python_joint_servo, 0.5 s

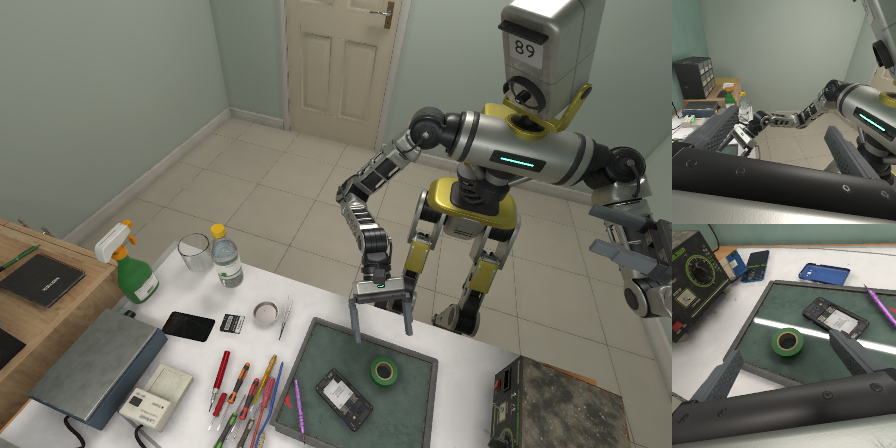R joints 10 33 -13 116 -140 59 -2, 507 -191 101, 71 39 -58, 48 -88 0, 110. L joints 51 27 -10 105 -55 86 -40, 372 84 430, -26 -96 -7, -95 27 -13, 110. Torso joints 372. Camera 848 -242 780, -67 -17 -73, -31 95 7
right.servo_j([0.170, 0.584, -0.231, 2.029, -2.448, 1.035, -0.034])
right.gripper.move(0.110)
left.servo_j([0.887, 0.468, -0.177, 1.829, -0.957, 1.499, -0.702])
left.gripper.move(0.110)
torso.move(0.372)

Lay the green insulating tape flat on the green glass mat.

right.servo_j([0.151, 0.595, -0.196, 2.076, -2.430, 1.069, -0.029])
left.servo_j([0.888, 0.468, -0.177, 1.829, -0.957, 1.499, -0.701])
